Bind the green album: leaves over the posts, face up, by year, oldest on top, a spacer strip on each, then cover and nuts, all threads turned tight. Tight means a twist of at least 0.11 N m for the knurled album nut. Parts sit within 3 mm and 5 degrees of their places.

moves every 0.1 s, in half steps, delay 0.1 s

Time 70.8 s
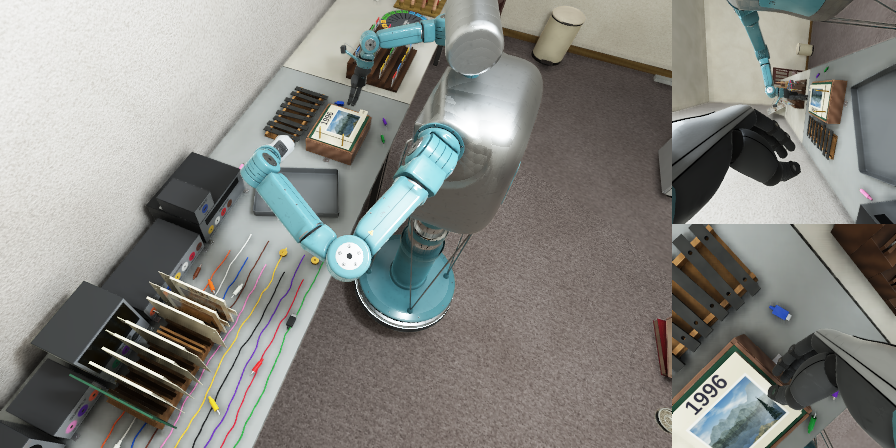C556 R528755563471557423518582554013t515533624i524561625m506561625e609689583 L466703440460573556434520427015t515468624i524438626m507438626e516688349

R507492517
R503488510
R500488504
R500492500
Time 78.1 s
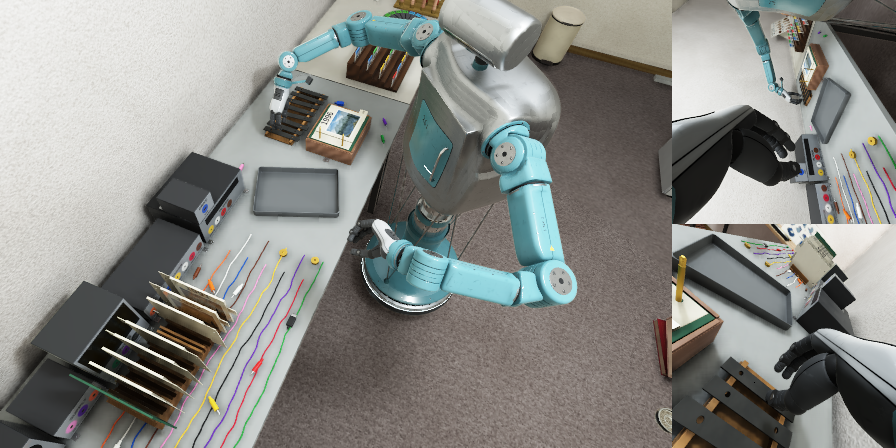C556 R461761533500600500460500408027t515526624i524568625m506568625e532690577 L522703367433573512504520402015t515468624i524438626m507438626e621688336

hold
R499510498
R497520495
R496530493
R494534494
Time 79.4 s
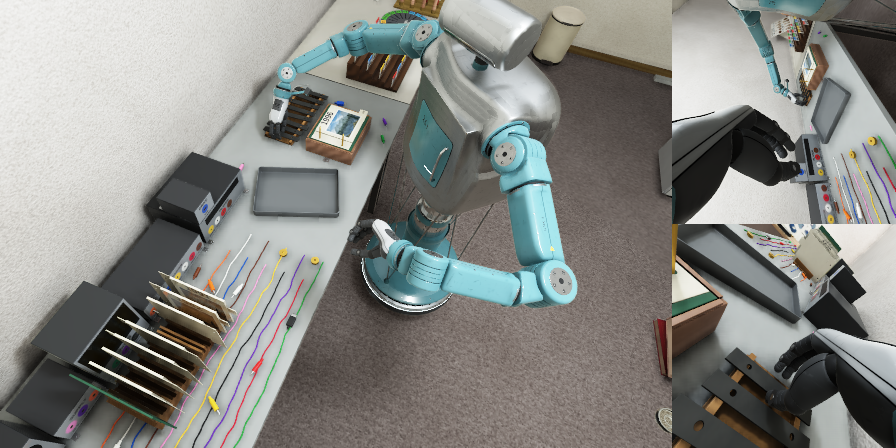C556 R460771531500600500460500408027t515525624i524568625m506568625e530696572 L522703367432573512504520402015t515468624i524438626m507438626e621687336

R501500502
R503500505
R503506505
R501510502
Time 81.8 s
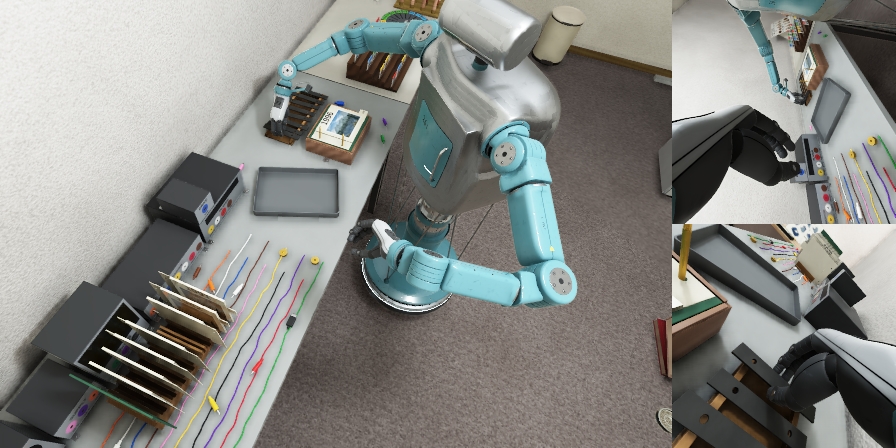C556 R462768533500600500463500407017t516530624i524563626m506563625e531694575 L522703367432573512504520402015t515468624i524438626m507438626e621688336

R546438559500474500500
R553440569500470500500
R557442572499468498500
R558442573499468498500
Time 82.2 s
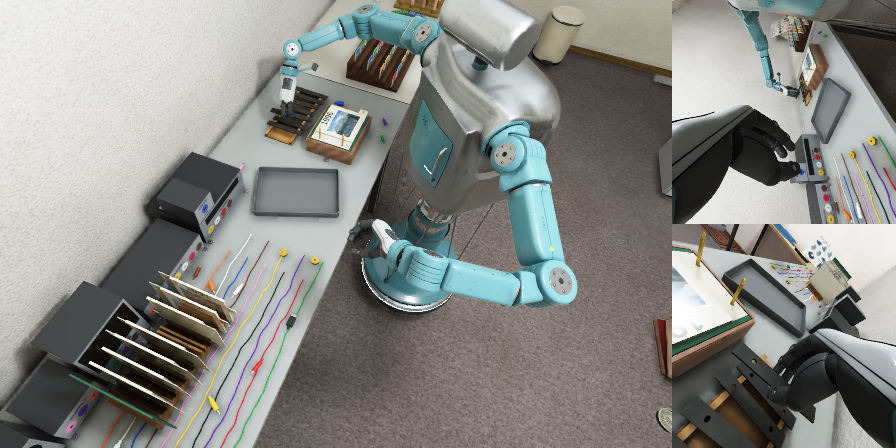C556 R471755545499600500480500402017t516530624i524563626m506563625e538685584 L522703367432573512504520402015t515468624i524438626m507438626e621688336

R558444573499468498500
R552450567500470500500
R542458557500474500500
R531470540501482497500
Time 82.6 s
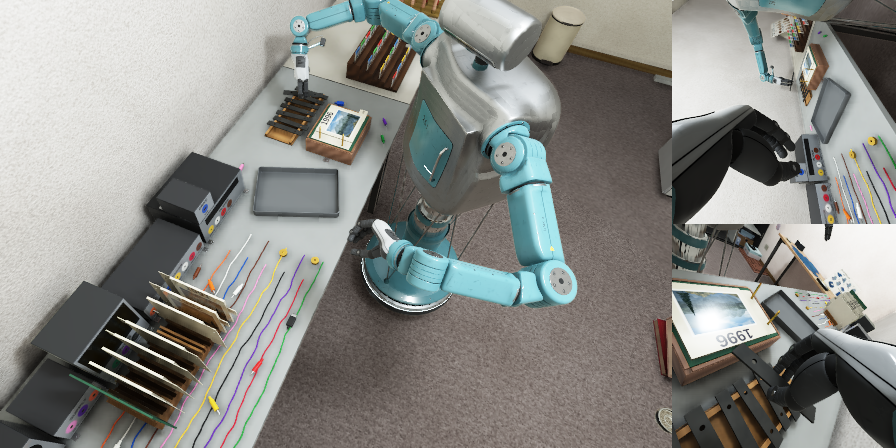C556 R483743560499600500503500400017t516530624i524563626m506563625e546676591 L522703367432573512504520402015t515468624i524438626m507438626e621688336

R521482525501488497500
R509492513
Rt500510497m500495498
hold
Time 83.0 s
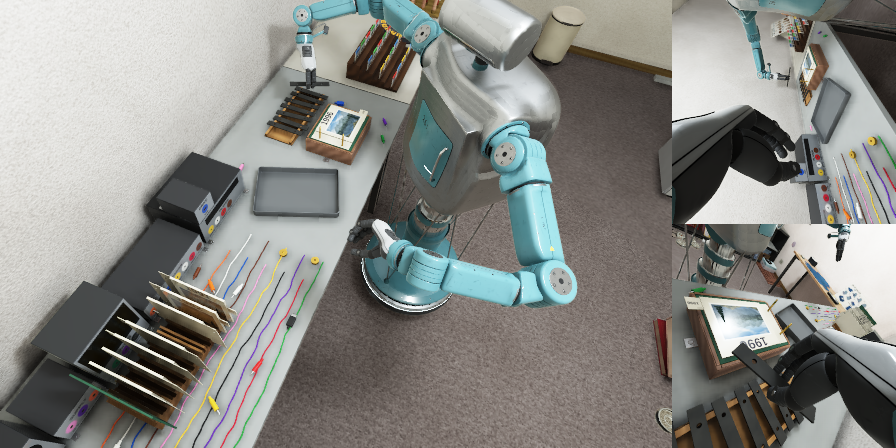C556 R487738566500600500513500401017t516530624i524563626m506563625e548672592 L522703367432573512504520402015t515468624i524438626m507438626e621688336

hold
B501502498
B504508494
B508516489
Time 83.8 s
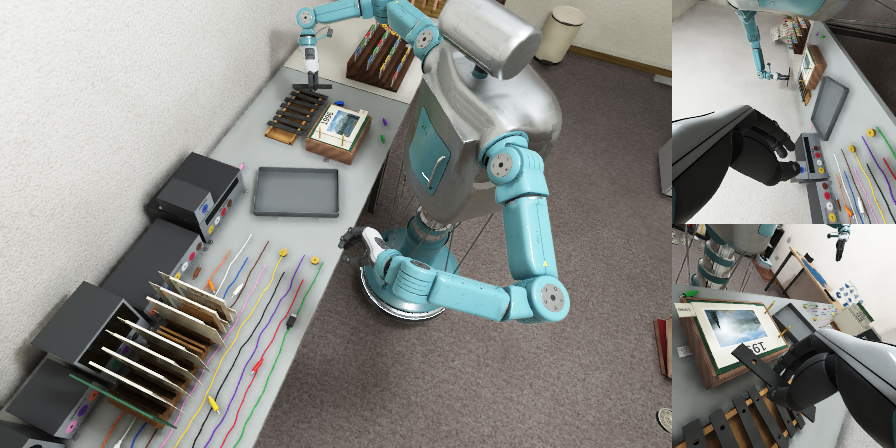C556 R491739561500600500507500400017t515530624i524563625m506563625e553673584 L514703361433573516499520402015t515468624i524438626m507438626e611687325

B525549464
B528553461
B530556458
B531558456
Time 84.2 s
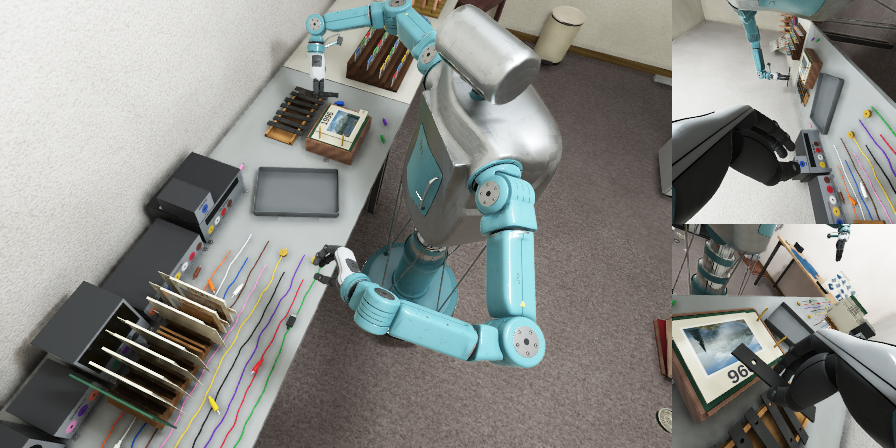C556 R497739550500600500496500400017t515530624i524563625m506563625e561673566 L498703348435573523488520403015t515468624i524438626m507438626e591687302

B532559456
B532559456
B531559456
B530557458
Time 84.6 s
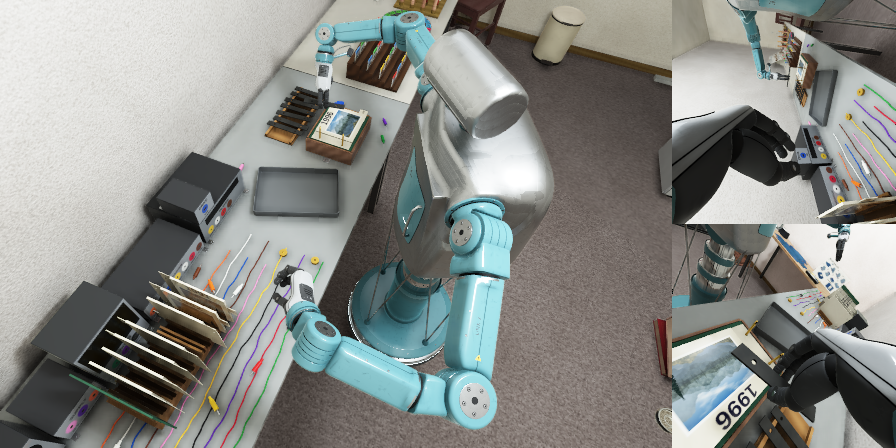C556 R502738536500600500483500402017t515530624i524563625m506563625e568673543 L476703336439573532475520405015t515468624i524438626m507438626e561688277

B528553461
B526549463
B523544467
B520538472
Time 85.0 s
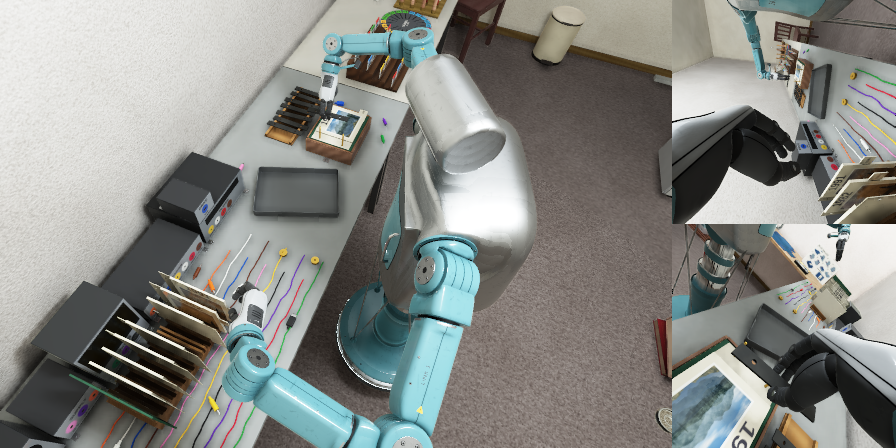C556 R505738523500600500471500404017t515530624i524563625m506563625e572673522 L455703327444573539463520409015t515468624i524438626m507438626e532688259

B516531477
B512524482
B508517487
B504509493
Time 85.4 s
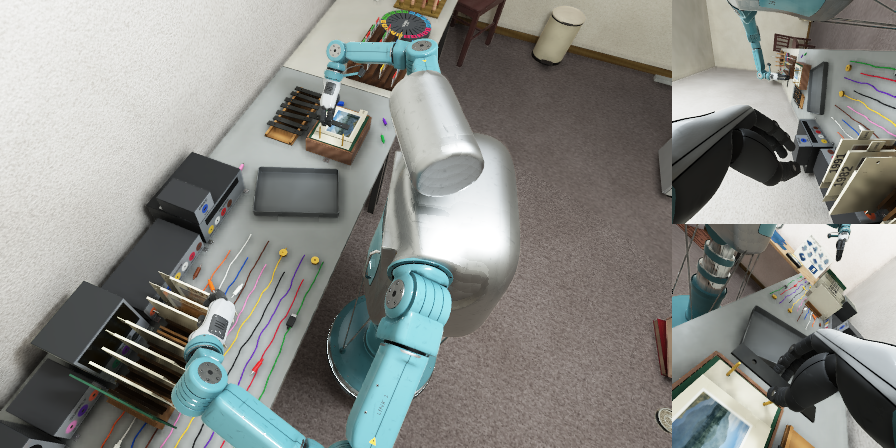C556 R506739514500600500463500407017t515530624i524563625m506563625e573673509 L441703323447573543457520412015t515468624i524438626m507438626e513688249

hold
hold
R503508501 B500500500
R504516498497498499500
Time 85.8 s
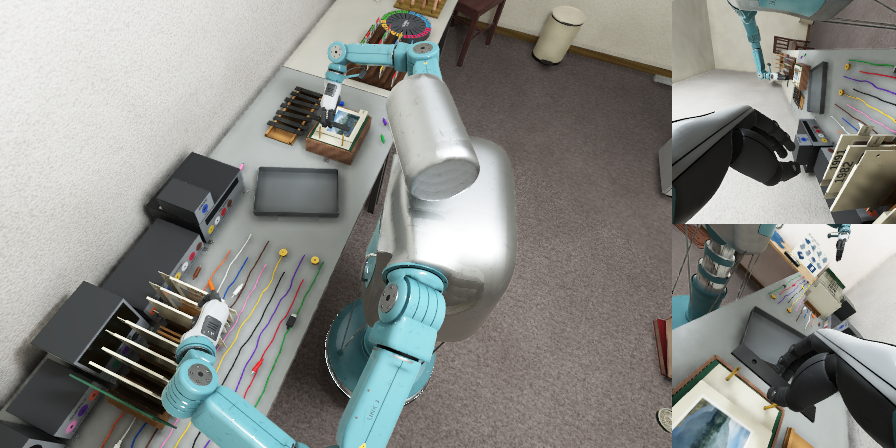C556 R507739514500600500462500407017t515530624i524563625m506563625e573673507 L439703323447573544455520413015t515468624i524438626m507438626e510688248

R505520497
R509524500497498499500
R509522500
R506518499
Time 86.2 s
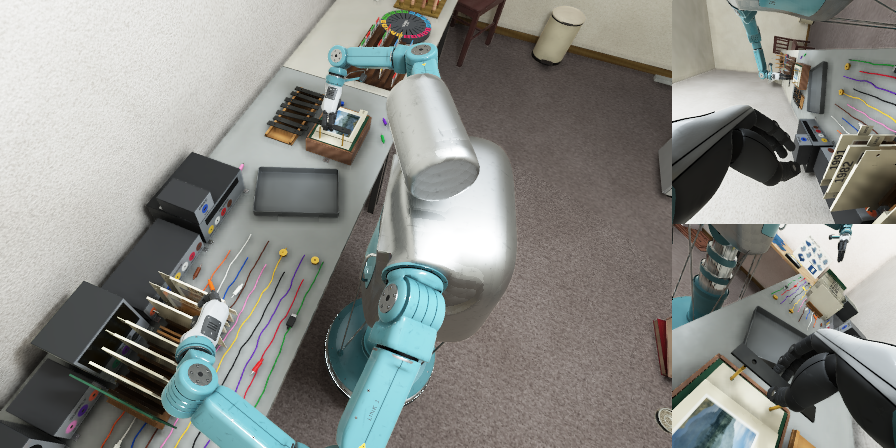C556 R508743513501600498464499407017t515530624i524563625m506563625e572674506 L439703323447573544455520413015t515468624i524438626m507438626e510688248

R502514499500498500500
R500512500
R500512500
R500512500
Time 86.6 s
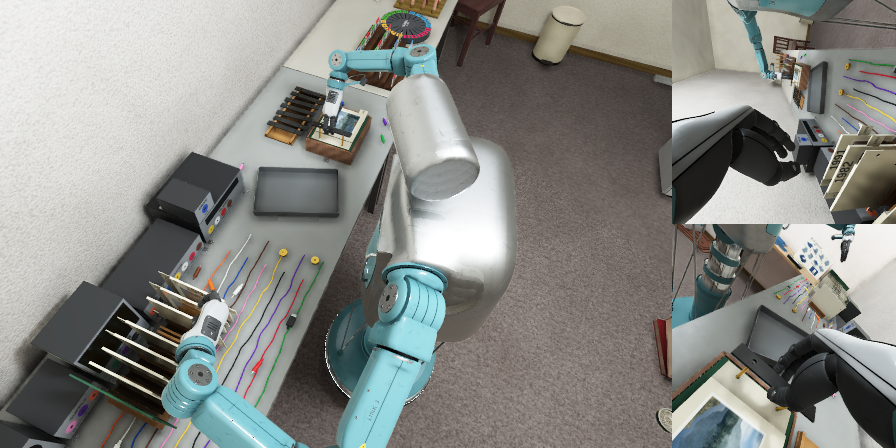C556 R509746513501600498464498407017t515530624i524563625m506563625e572675506 L439703323447573544455520413015t515468624i524438626m507438626e510688248

R500512500
R499510503
R500506500500498500500
R501504497
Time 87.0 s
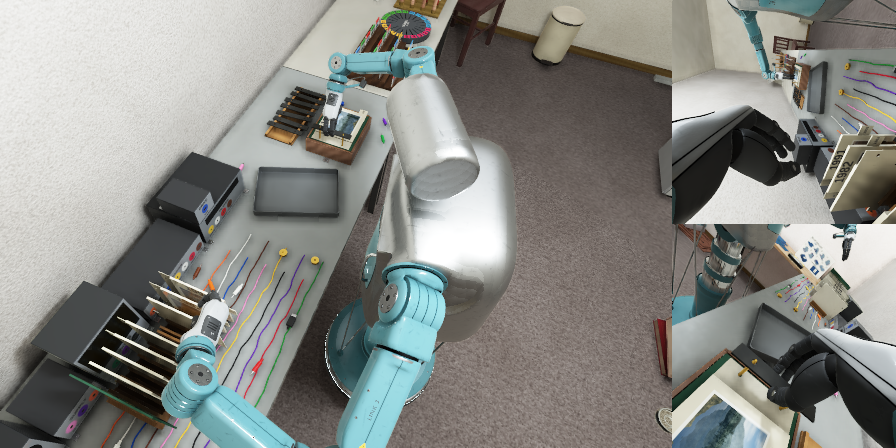C556 R509748513501600498464498407017t515530624i524563625m506563625e571677506 L439703323447573544455520413015t515468624i524438626m507438626e510688248

R502502499500502500500
R503502501500504500500
R500500500
R497502499
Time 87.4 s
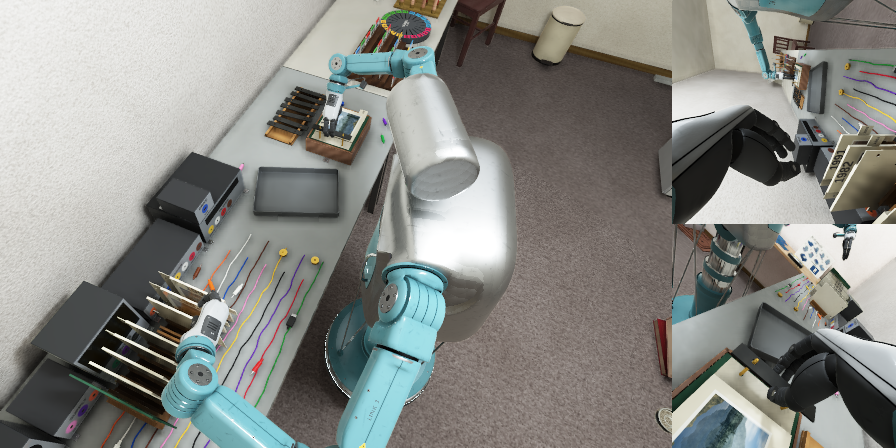C556 R509749513501600498464498407017t515530624i524563625m506563625e571676506 L439703323447573544455520413015t515468624i524438626m507438626e510688248

hold
R500502500
Ri499494498m500495499
hold
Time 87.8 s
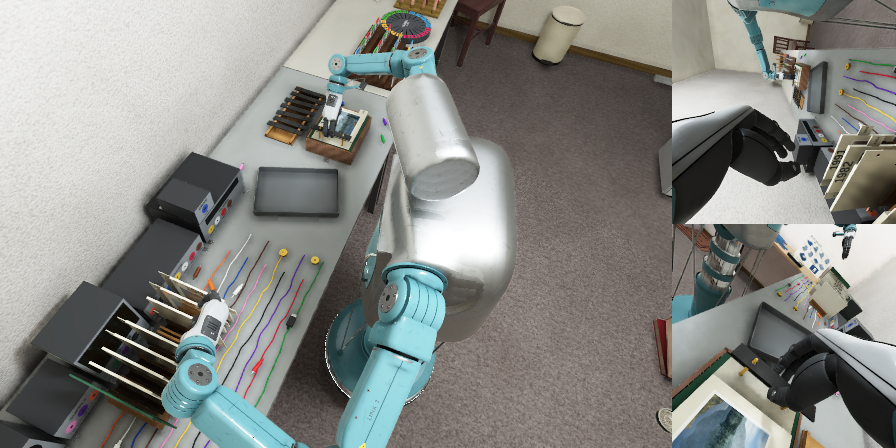C556 R509749513501600498464498407017t515530624i524563625m506563625e571677506 L439703323447573544455520413015t515468624i524438626m507438626e510688248

R501500502
hold
hold
R500506500500498500500
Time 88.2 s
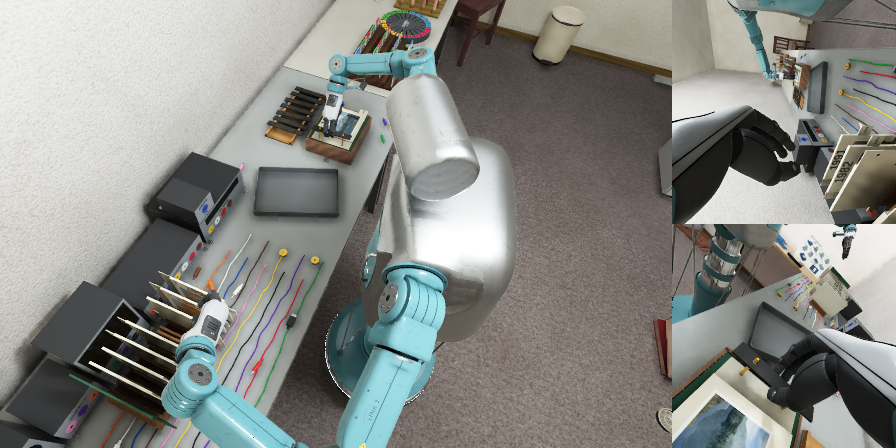C556 R509749513501600498464498407017t515530624i523563625m506563626e571677506 L439703323447573544455520413015t515468624i524438626m507438626e510688248

R500514500
R500522500
R500526500
R500528500
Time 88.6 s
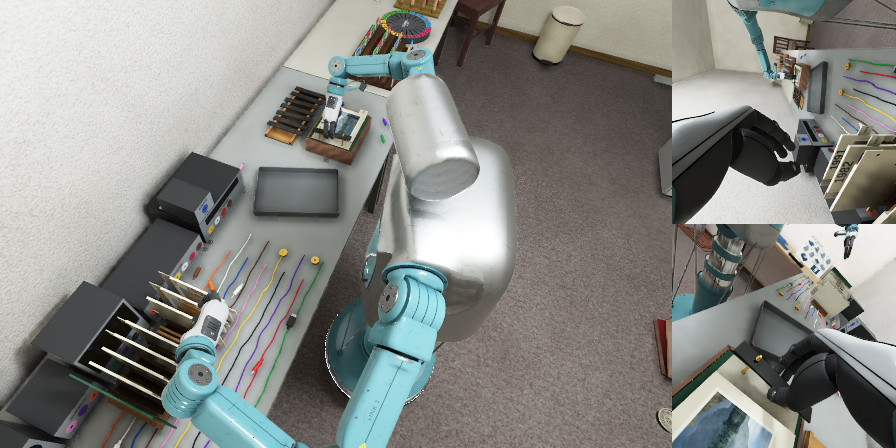C556 R509752513501600498464498407017t515530624i523563625m506563626e570678506 L439703323447573544455520413015t515468624i524438626m507438626e510688248

R500528500
R500524500
R500516500t501508498i500496499m500496498
R500508500t500503500i500499500m500499500
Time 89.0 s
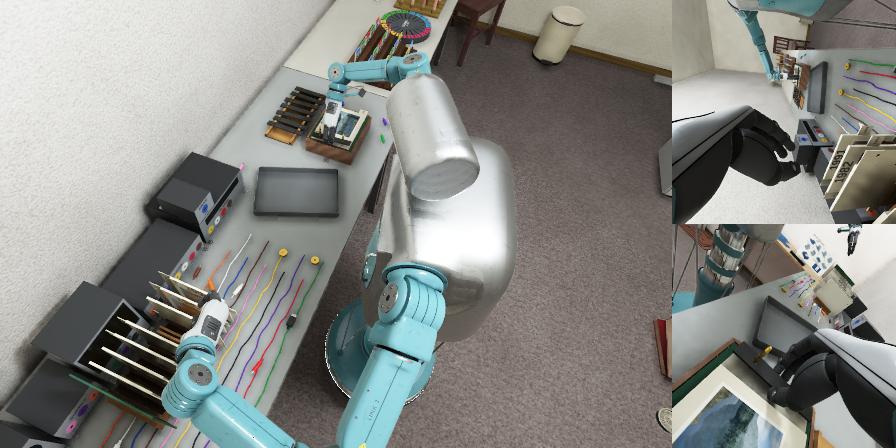C556 R509758513501600498464498407017t515530624i523563625m506563626e569681505 L439703323447573544455520413015t515468624i524438626m507438626e510688248

Rt500499500i500501500m500501500
Ri500501500m500501500
Rt500498500i500502500m500502500
Rt500497500i500502500m500502500
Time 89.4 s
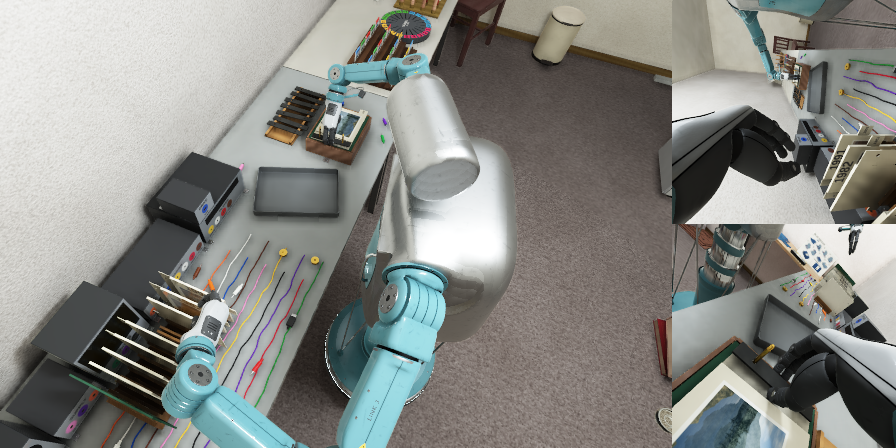C556 R509759513501600498464498407020t515529624i524564626m507564626e568682505 L439703323447573544455520413015t515468624i524438626m507438626e510688248

Rt500495500i500504500m500504500
Rt500495500i500503500m500503500
Rt500495500i500501500
Rt500496500
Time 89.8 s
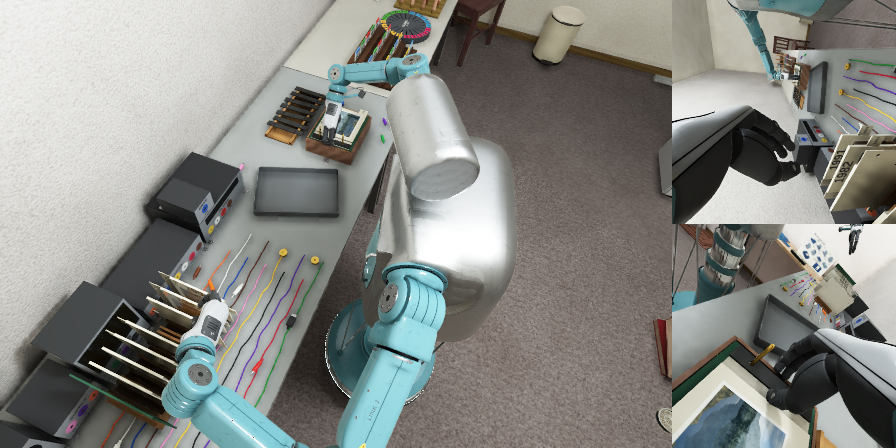C556 R509759513501600498464498407026t515527624i524568626m507568626e568682505 L439703323447573544455520413015t515468624i524438626m507438626e510688248

R500498500t500496500
R500486500
R501470502t500496501
R500450500t500500501m500501500
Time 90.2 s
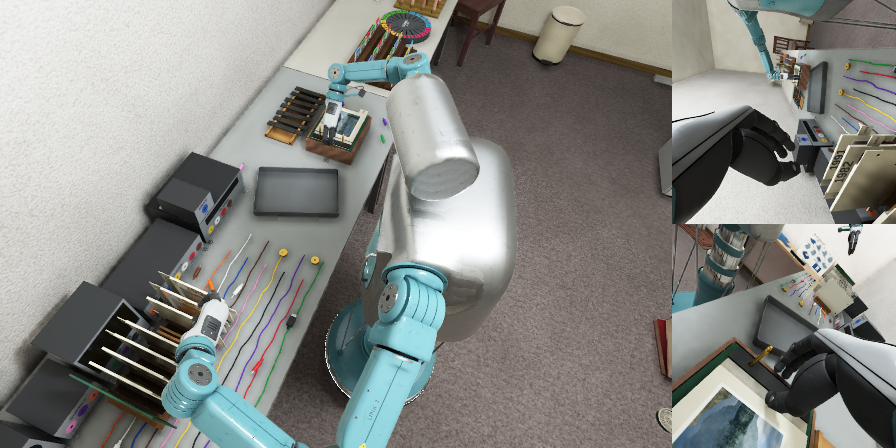C556 R509757513501600498464498407029t515523624i524568626m507568626e569681506 L439703323447573544455520413015t515468624i524438626m507438626e510688248

R500438500t500502500m500500499
R500440500i500501500
R500452500t500502500
R500474500
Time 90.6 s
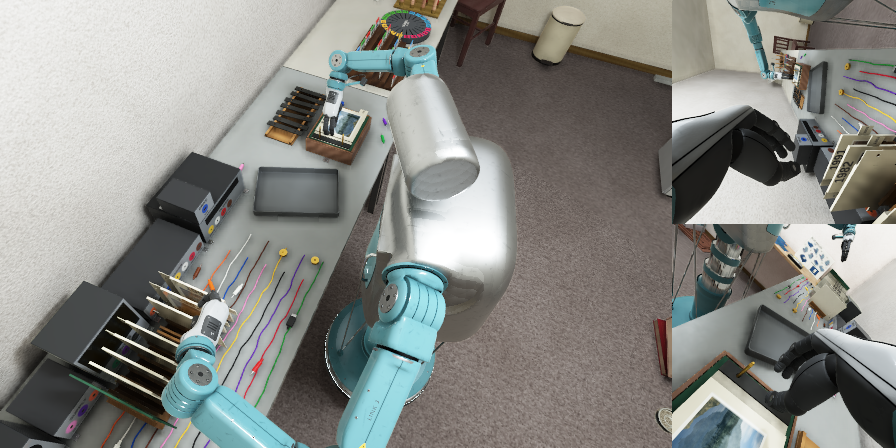C556 R509745513501600498464499407028t515525624i524568626m507568625e572675506 L439703323447573544455520413015t515468624i524438626m507438626e510688248

R500490500
hold
hold
R495492496499502498500t500503500i500497500m500497500 L492504493
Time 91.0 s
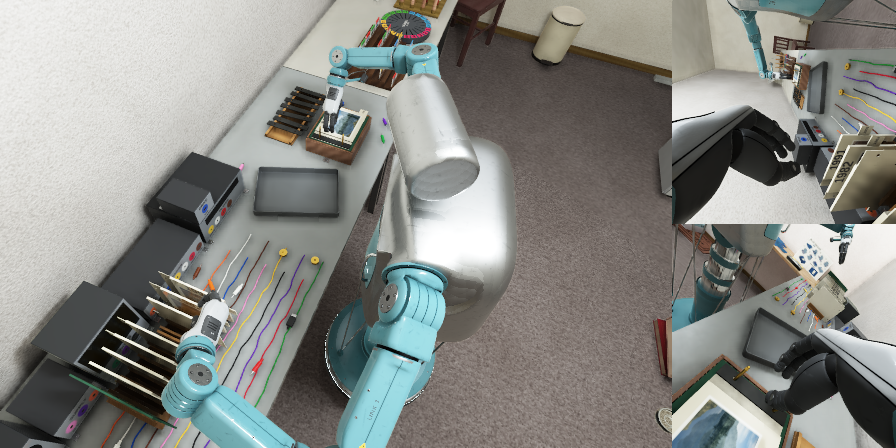C556 R509742513501600498464498407028t515525625i524568626m507568625e573674506 L439703323447573544455520413015t515468624i524438626m507438626e510688248

R492482489497504495500t500504499i500498499m500498499 L482510484
R481472474493508492500t500502500i500498500m500498500 L470520471498498501500
R470466457491512487500t500503500i500498500m500499500 L458528461498496501500
R459462440485516481500t500506499i500497500m500497500 L446534450498494501500
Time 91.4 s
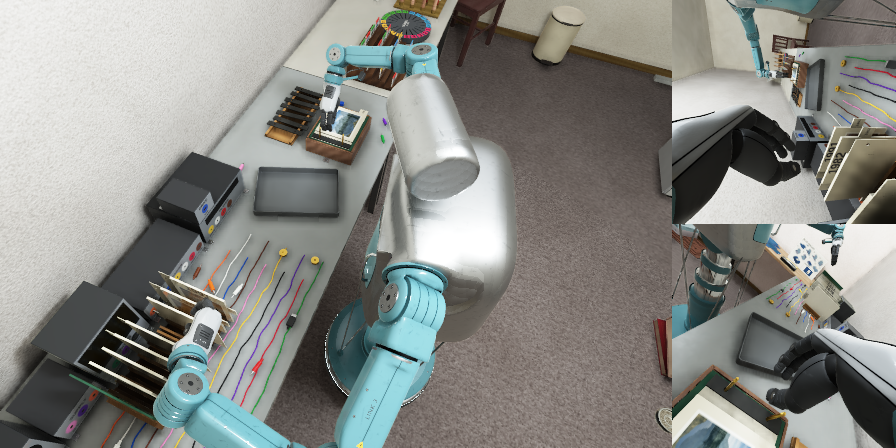C556 R506738509505600495460497408023t515528624i524566625m507566625e572674506 L434706318447573543456519412015t515468624i524438626m507438626e509689249

R449462427480518476500t500501500i500499500m500499500 L437538443496494502500
R446462422481520474500t500499500 L435542439
R446462420481522474500 L439542442496496502500
R446464420479524473500e453518493 L447540449496494502500
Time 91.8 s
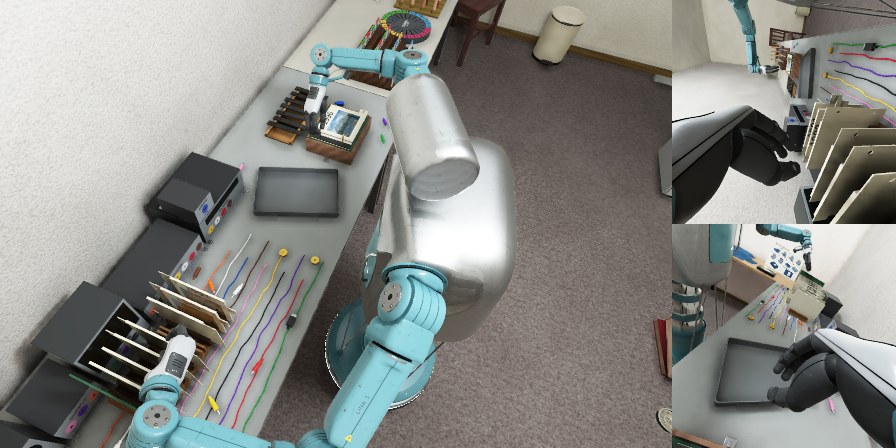C556 R496730493520596481447494415020t515530624i524565625m507565625e565679506 L421714306445573540459518411015t515468624i524438626m507438626e504694254

R445464419479524473500e452514492 L456536460496494500500
R445464419480522472500 L470528473
R447464419480522472500 L482520484498498501500
R447466419479522475500 L493510492
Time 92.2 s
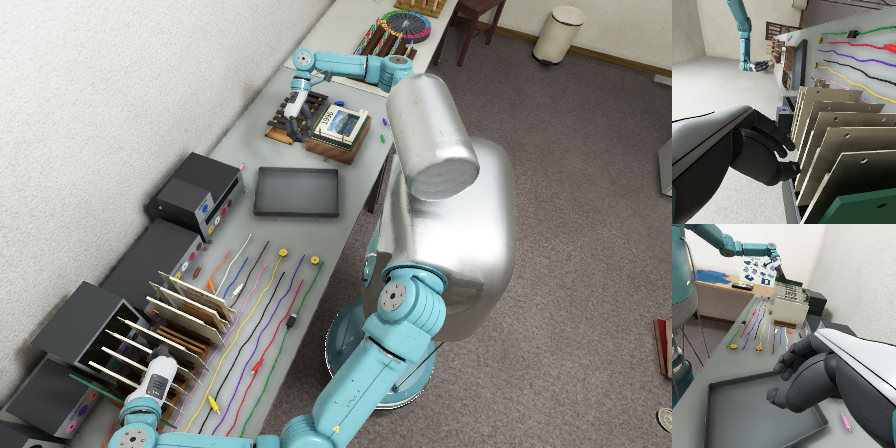C556 R485721475535586463433495426021t515529624i524565625m507565625e554682504 L413721298444574537461516409015t515468624i524438626m507438626e497695259

R447466419479524475500
R447466419479524473500
R447464419479522473500
R447466419481522474500e456506481
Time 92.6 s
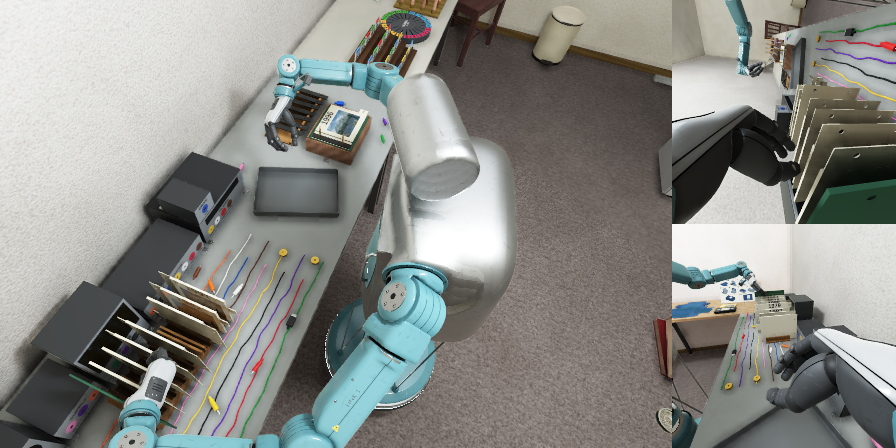C556 R474713457542571444421499439021t515529624i524565625m507565625e544686501 L413722298443573537461516409015t515468624i524438626m507438626e497696260

R447466419481524474500e458502482
R449466418479524475500
R450466420479522475500
R453468425482522476500
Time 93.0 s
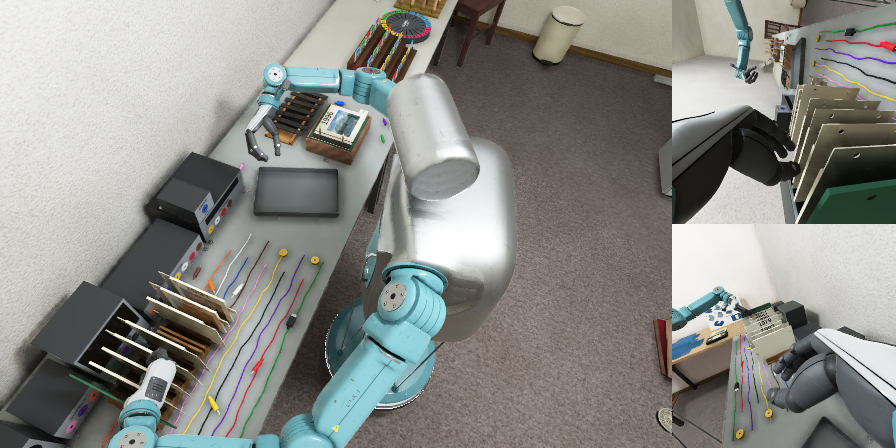C556 R463705439544554428413507452021t515529624i524565625m507565625e534687496 L413722298443573537461516409015t515468624i524438626m507438626e497696260

R457472432483520477500
R467478447486516483500
R477484462491510487500
R490492481494506494500
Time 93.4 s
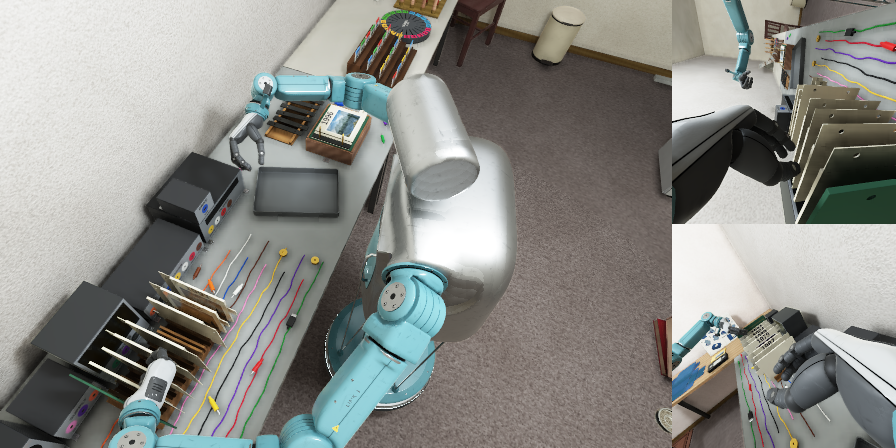C556 R455699426542538418409517462021t515529624i524565625m507565625e527689491 L413722298443573537461516409015t515468624i524438626m507438626e497696260

hold
hold
hold
L499510498502500499500
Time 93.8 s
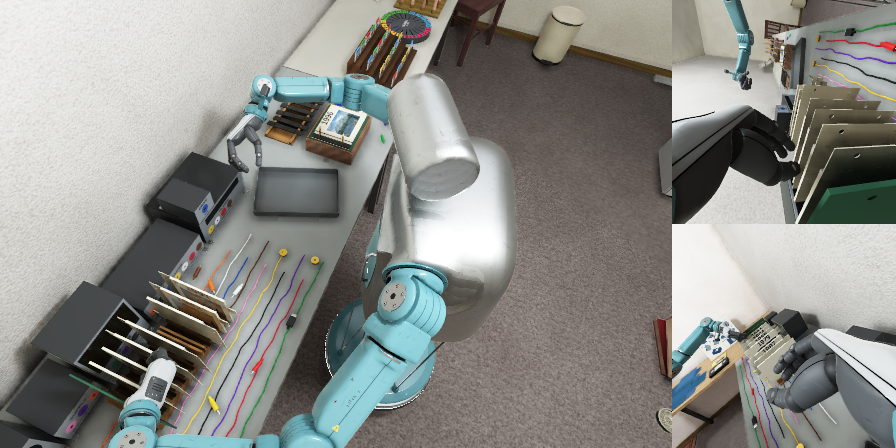C556 R454698424541536416409517463021t515529624i524565625m507565625e526689491 L413722298443573537461516409015t515468624i524438626m507438626e497696260

L499520498505500497500
L500528500507500496500
L500532500505500497500
L500532500
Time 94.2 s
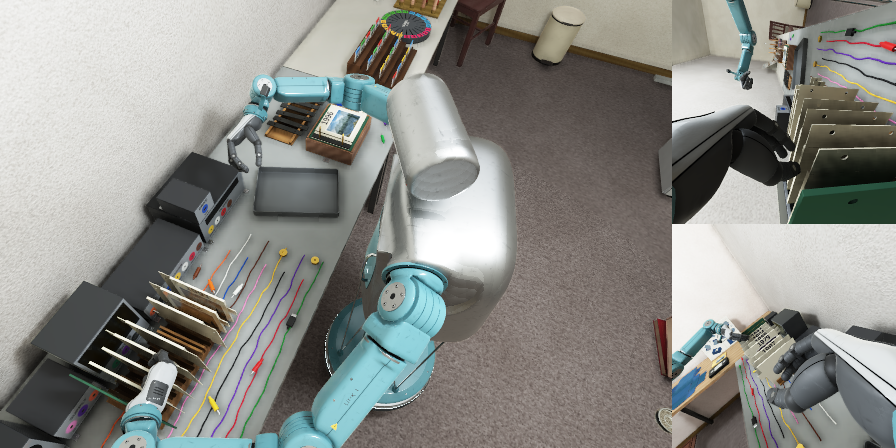C556 R454698424541536416409517463021t515529624i524565625m507565625e526689491 L413726298444573540462520410015t515468624i524438626m507438626e497697261

L500526500
L500518500
L500512500
Lt500501500
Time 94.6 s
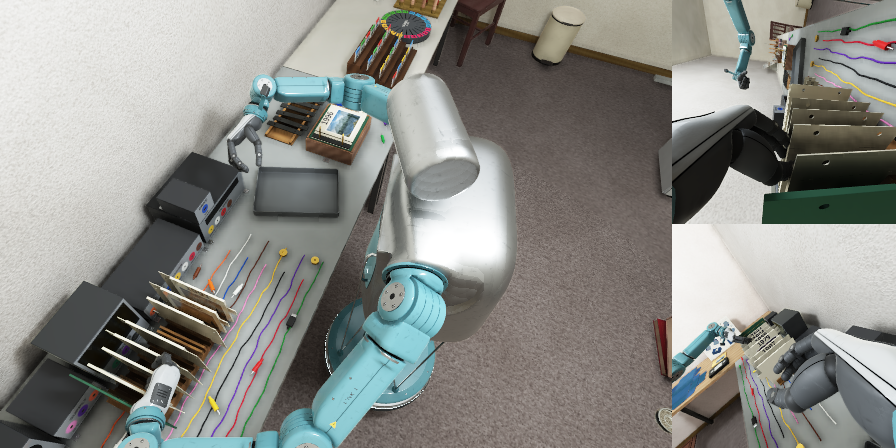C556 R454698424541536416409517463021t515529624i524565625m507565625e526689491 L413731298444573540462520410014t515467624i524438626m507438626e496699262

R497500499
L499504498t500498501i500504500m500504500
Lt500496501i500506500m500506500
L499504498502500499500i500506500
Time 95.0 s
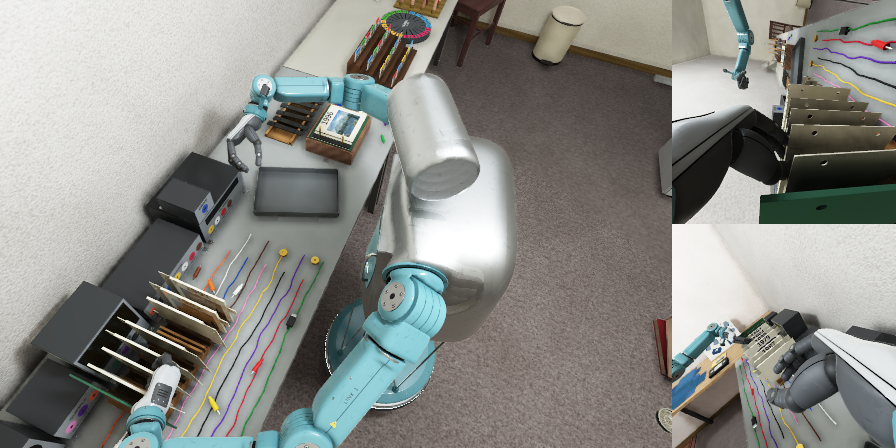C556 R454698424541536416409517463021t515529624i524565625m507565625e526689491 L413731298444573540462520410011t514465624i524439626m507439626e497700262

Lt501494500i500507500m500506500
Lt500493499i500507499m500506499
Lt501495499i500502499m500503499
Lt501489496i499503498m499505497
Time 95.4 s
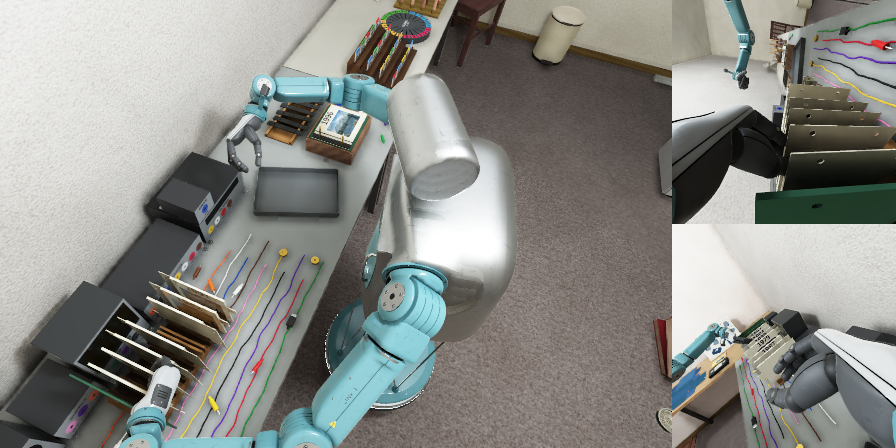C556 R454698424541536416409517463021t515529624i524565625m507565625e526689491 L413732298445573540462521410002t515462625i524446626m507444626e496700263

Lt502483493i498505497m499507495
Lt502482493i498507497m499509495
Lt502482493i498508497m499510495
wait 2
L500486500
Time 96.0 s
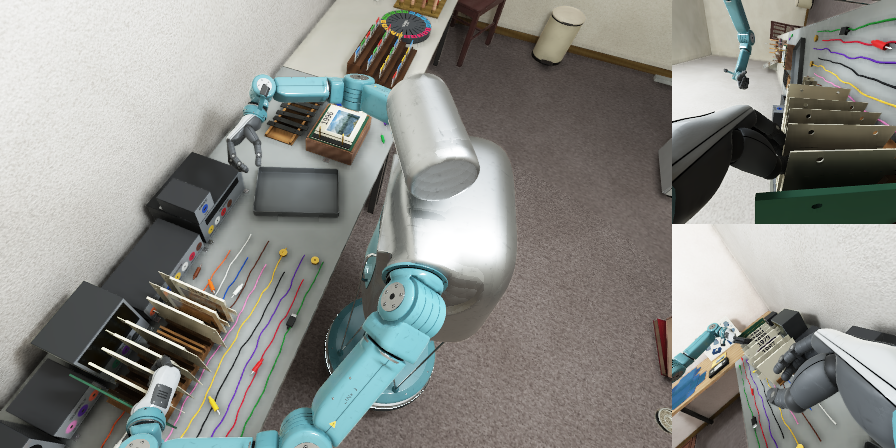C556 R454698424541536416409517463021t515529624i524565625m507565625e526689491 L413732298445573540462521410000t514460624i523446625m507444625e496700263

L500470500
L500446500e501476486
L500428500
L500408500
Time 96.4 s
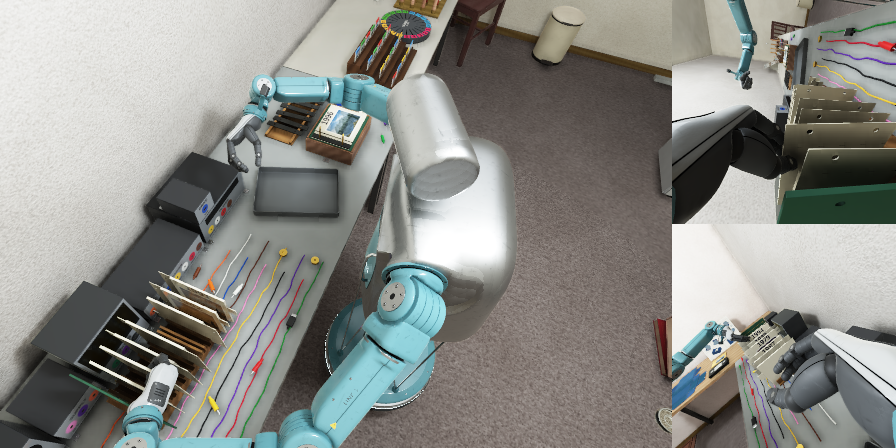C556 R454698424541536416409517463021t515529624i524565625m507565625e526689491 L412726298445573540462521410000t514460624i523446625m507444626e496697261

L501396502
L500390500
L500390500
L504396503
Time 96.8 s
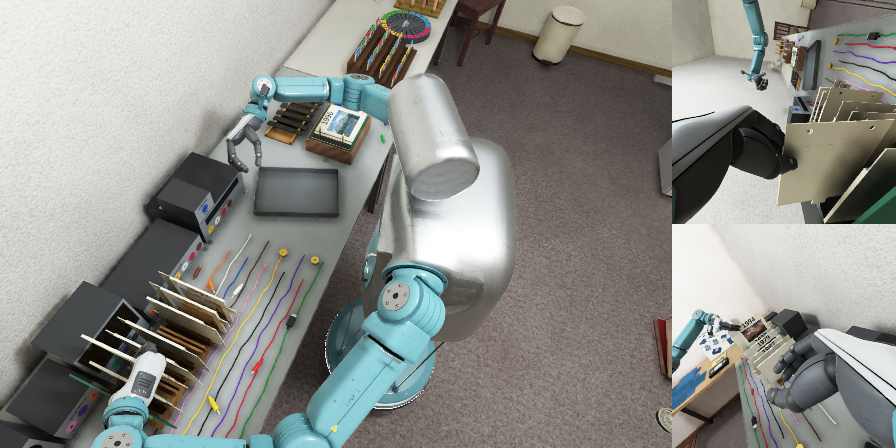C556 R454698424541536416409517463021t515529624i524565625m507565625e526689491 L413704298445573540462521410000t515460624i523446625m507444625e494690259

L508408511503502501500e488464499
L521432527505508502500
L532456542506512503500
L546486559509516504500
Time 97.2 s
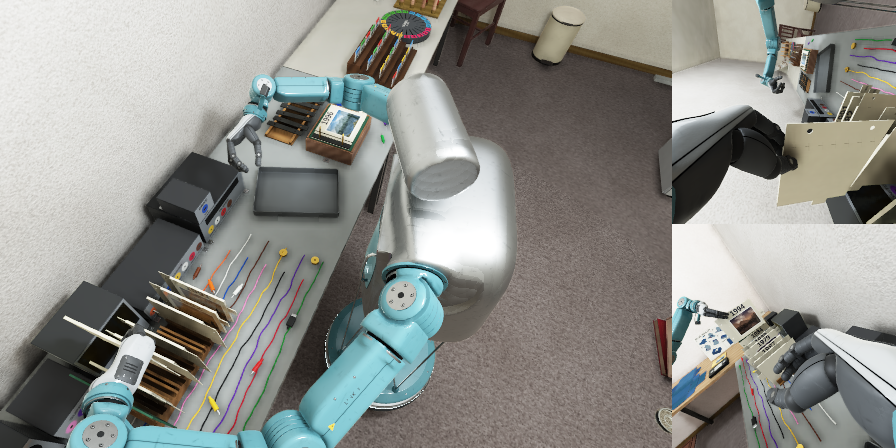C556 R454698424541536416409517463021t515529624i524565625m507565625e526689491 L415685301445572542460522411000t515460624i523446625m507444625e492683259

L555506572512520505500
L562518580514524504500
L563522582515524506500
L564524584515524506500e520534498
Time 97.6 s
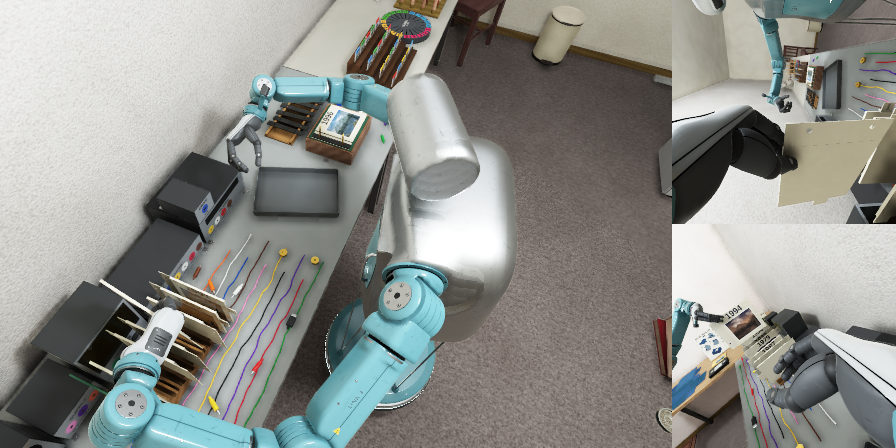C556 R454698424541536416409517463021t515529624i524565625m507565625e526689490 L426685316450567555447527419000t515460624i523446625m507444625e495688258

L564524584514524504500e515532503
L563524582514524504500e509534509
L563524582514524504500
L564522584514524504500
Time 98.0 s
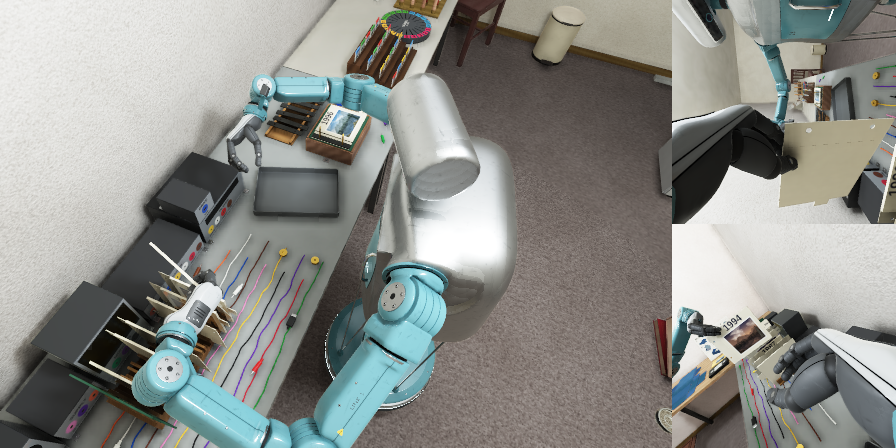C556 R454698424541536416409517463021t515529624i524565625m507565625e526689490 L440689334458559569434532432000t515460624i523446625m507444625e499696258

L564522584514524504500
L562522585512524505500
L561524583512524505500
L561524583514522504500e492540541
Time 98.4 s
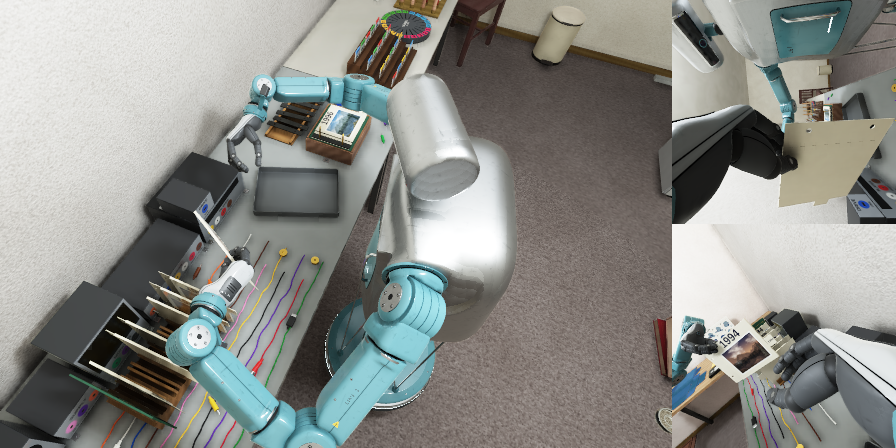C556 R454698424541536416409517463021t515529624i524565625m507565625e526689491 L454694352469551580422535448000t515460624i523446625m507444625e498705264

L563522582514522504500e493538542
L556520574512520505500e493534545
L546516564509518504500
L534512545508514502500
